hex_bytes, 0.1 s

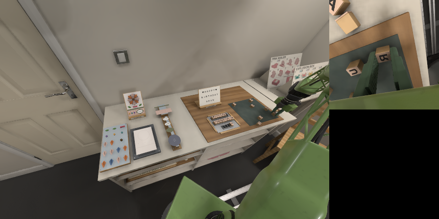R 876 668 577, 0 100 0, 18 0 -98, 23. Base. Camera 687, 0 73 69, 100 0 0

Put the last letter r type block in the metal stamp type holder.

8008007CE800800800FFF800800800
